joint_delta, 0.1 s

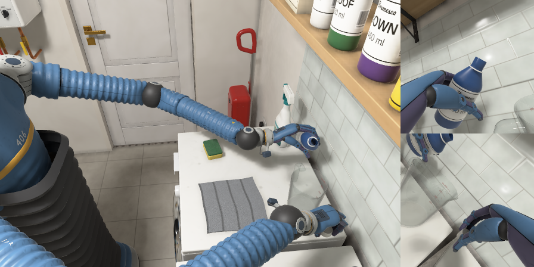R joints 86 40 -99 72 -126 24 -137, 1017 -269 94, 36 11 -93, 89 26 37, 28, tips 14 19 145, 23 59 142, 6 65 143, -10 57 138. L joints 67 19 -71 69 -25 -44 115, 1070 13 158, 79 -29 -54, -61 -33 -72, 39, tips 14 -14 146, 23 -69 141, 5 -66 143, -11 -74 138. Torso joints 415. Camera 628 -722 899, 4 76 -65, 100 -8 -3

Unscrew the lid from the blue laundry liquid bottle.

R468494511487456485524485t500518500i498489496m500487494r500500500 L523494468500493488442485t503473499i499509498m500507498r501507499
